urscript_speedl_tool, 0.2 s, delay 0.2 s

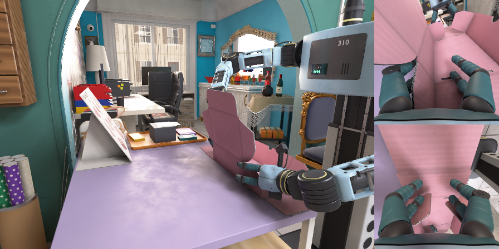R 154 300 849, 14 97 -18, 94 -7 34, 50, tips 18 -33 131, 19 33 131, -19 33 132, -19 -34 131. L 188 291 595, -36 26 90, 92 27 30, 55, tips 19 35 131, 19 -36 131, -19 -35 131, -19 36 131. Base. Camera 1130, 0 23 97, 100 1 0

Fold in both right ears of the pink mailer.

speedl(in_tool([-0.113, -0.030, 0.022, 0.13, 0.10, 0.00]), a=5) # right
rq_move(141) # right
set_thumb([0.000, 0.000, 0.000]) # right
set_index([0.000, 0.000, 0.000]) # right
set_middle([0.000, 0.000, 0.000]) # right
set_ring([0.000, 0.005, 0.000]) # right
speedl(in_tool([0.000, 0.000, 0.000, 0.00, 0.00, 0.00]), a=5) # left
rq_move(164) # left
set_thumb([0.000, 0.000, 0.000]) # left
set_index([0.000, 0.000, 0.000]) # left
set_middle([0.000, 0.000, 0.000]) # left
set_ring([0.000, 0.000, 0.000]) # left
set_base([0.000, 0.000, 0.00])
